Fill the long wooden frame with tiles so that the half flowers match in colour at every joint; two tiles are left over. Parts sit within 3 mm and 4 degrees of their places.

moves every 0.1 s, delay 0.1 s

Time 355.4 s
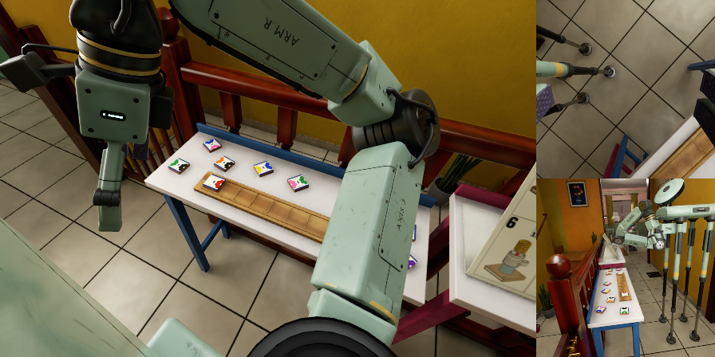C548 R454563300467592481476512596120e546559325

hold
R503501501501500500500
R508501503503501500500e512496493
R518503508508501499500e526489483
R530505512513502498500e537487474
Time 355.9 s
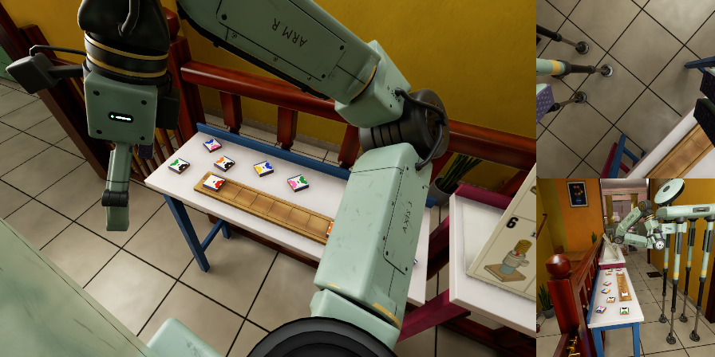C548 R456563301467593484476508597120e548559323

R542507517518503496500e546487464
R549509519521503494500e551486454
R551511520523503491500e548486449
R551511521524504488500e542486446
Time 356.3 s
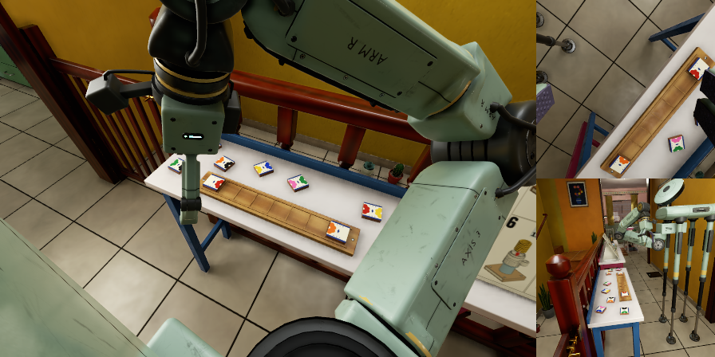C548 R474567309473596512480482596120e567553308

R551512521521504486500e535485443
R553514520518504483500e529489446
R553515520513504484500e525495449
R551515519506503487500e521504457
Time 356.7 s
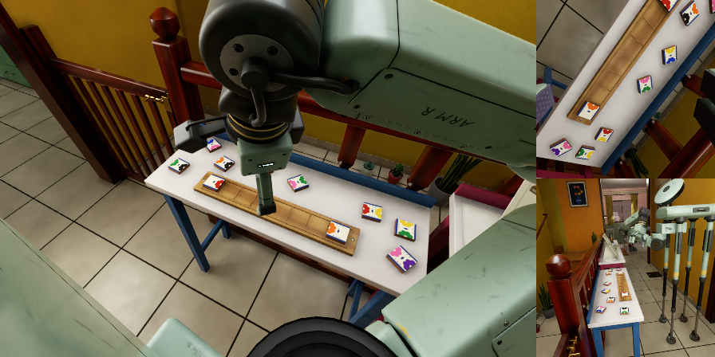C548 R500574319497591542478458588120e585548280

R551516518502502490500e519507455
R550518518501502493500e518513457
R542518516500501496500e514517467
R532517512500501498500e508510471
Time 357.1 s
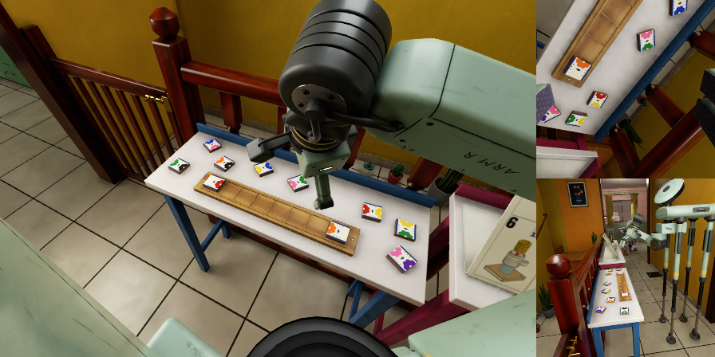C548 R521581326508589544475459588120e593554262

R520514508e505503475
R510509504
R503505501
hold
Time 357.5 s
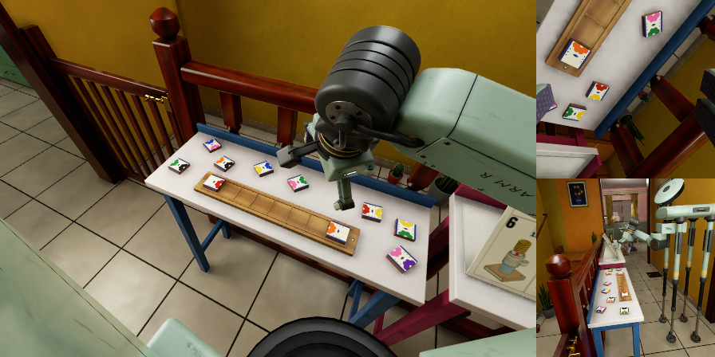C548 R526585328509589544476459588120e594555256

hold
hold
B500503500
B499510500
B498520500
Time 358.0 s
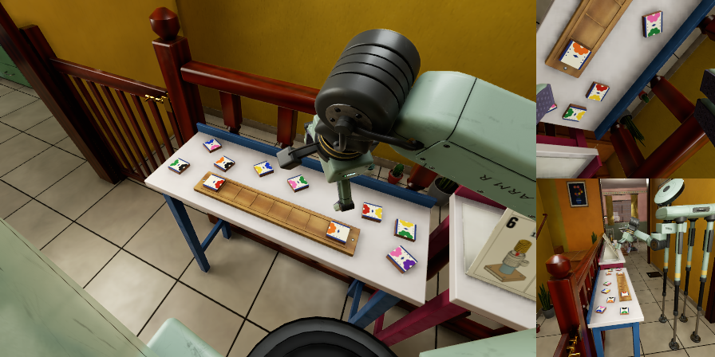C548 R526586328509589544476459588120e594556255

R499500501 B497528500
B497532500
B497533500
B497530500
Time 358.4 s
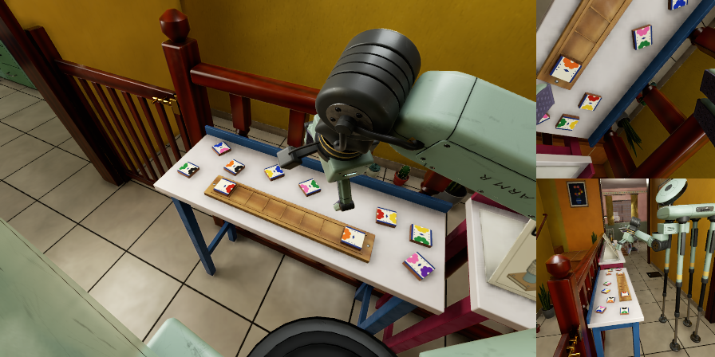C548 R526585328509589544476459588120e595556255

B498525500
B499515500
B500506500
R501500499500500500500
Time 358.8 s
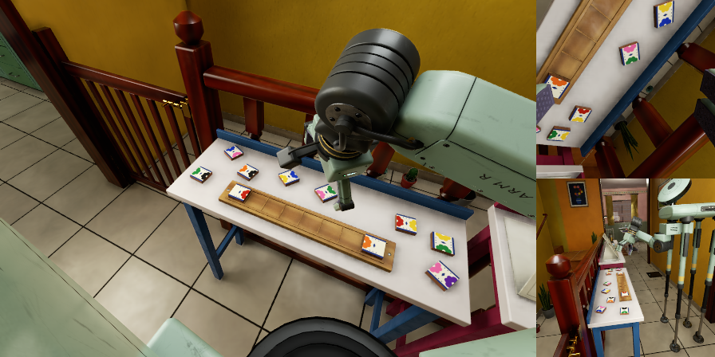C548 R526586328509589544476459588120e595556255

hold
hold
hold
R501500500500500500460
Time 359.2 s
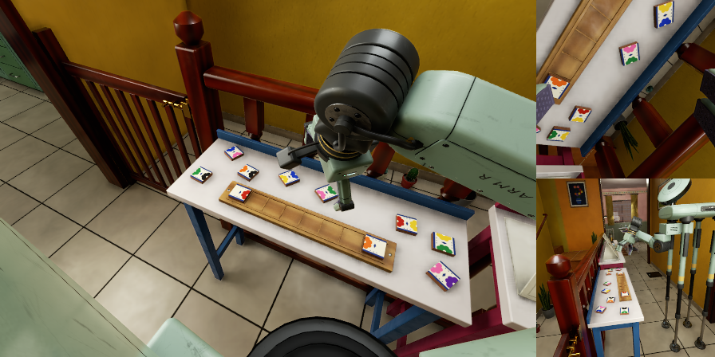C548 R526586328509589544476459588120e594556255

R504502501500501500460
R510504501500502501460
R521509503500505502460
R532514505501508502460
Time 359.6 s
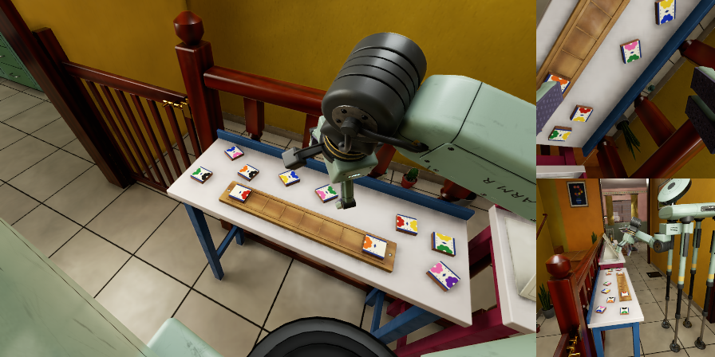C548 R529587329510589544478459589104e595557254

R540519506501510501465
R544521506501511500500
R546524506500511499500
R546526506498512498500
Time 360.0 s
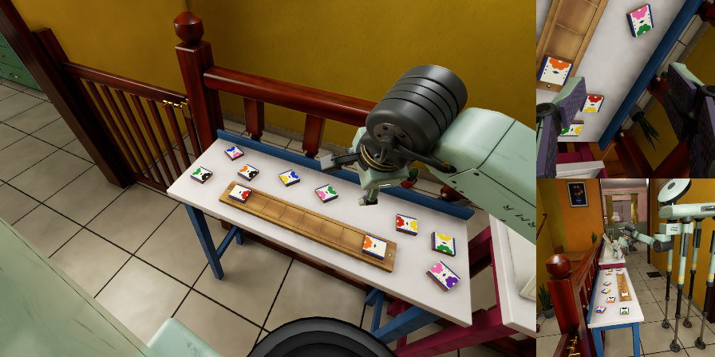C548 R547595331515589543492458590068e598566244

R545527506494512500500
R546529505491512502500
R547532505488512506500
R546534505487512508500
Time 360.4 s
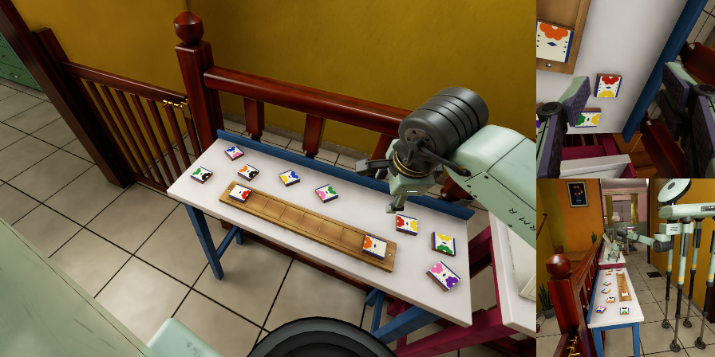C548 R567608334519593530509467594065e598572238

R544535506487512510500
R540535505487511510500e502517513
R534536504488509510500
R524532503490506508500
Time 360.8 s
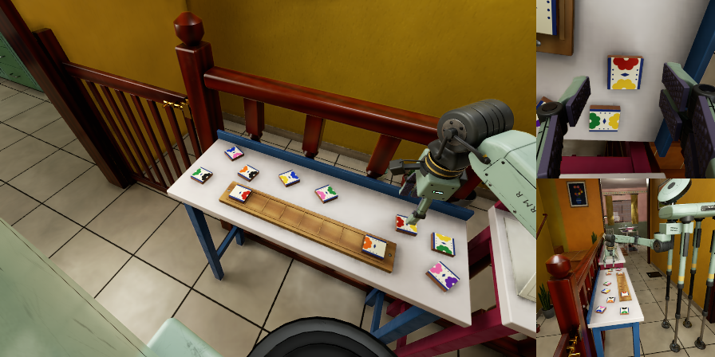C548 R585624336507599509529490595065e599579242

R513523502493503505500
R505514501497502502500
R501506500
R500502500
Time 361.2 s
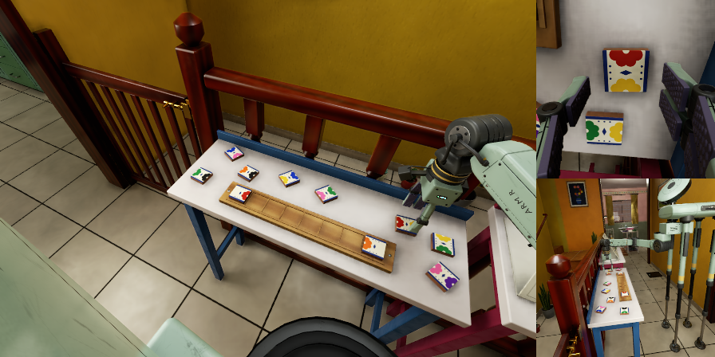C548 R590633336500600500534500594065e599583247

R500500500
hold
hold
R499508500
R499517501
